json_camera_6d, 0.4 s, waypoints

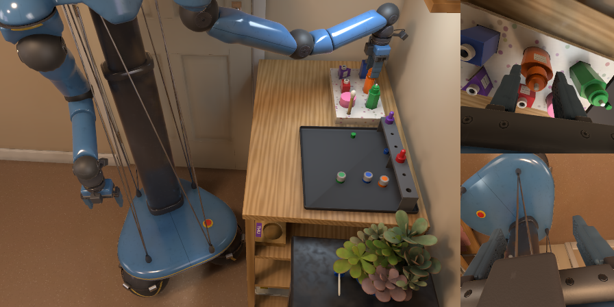R -439 175 1375, 1 59 81, -100 5 -3, 94. L 537 -313 1471, 4 69 73, 6 72 -69, 44. Base. Camera 1821, -5 -69 -72
{"right": {"position": [-0.439, 0.175, 1.375], "rotation": [0.060, 0.808, -0.586, -0.998, 0.054, -0.028], "gripper": 0.094}, "left": {"position": [0.537, -0.313, 1.471], "rotation": [0.997, -0.074, 0.009, 0.060, 0.723, -0.688], "gripper": 0.044}, "base": [0.000, 0.000, 0.000]}

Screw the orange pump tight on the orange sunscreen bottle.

{"right": {"position": [-0.439, 0.175, 1.375], "rotation": [0.063, 0.810, -0.583, -0.998, 0.057, -0.029], "gripper": 0.094}, "left": {"position": [0.536, -0.313, 1.472], "rotation": [0.997, -0.074, 0.007, 0.058, 0.716, -0.695], "gripper": 0.019}, "base": [0.000, 0.000, 0.000]}
